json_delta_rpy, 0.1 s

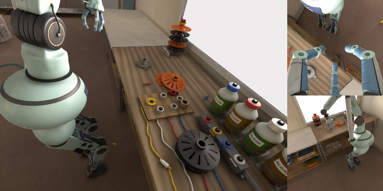R 223 255 1036, -26 -20 -94, 7 97 -22, 60, tips 0 -38 147, 33 19 147, -33 19 147. Base. Camera -1 -616 1324, 44 59 -67, 85 -52 10

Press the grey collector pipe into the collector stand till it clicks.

{"arm": {"position": {"x": -0.6, "y": 0.2, "z": -0.1}, "rotation": {"roll": 0.0, "pitch": 0.1, "yaw": 0.1}}}
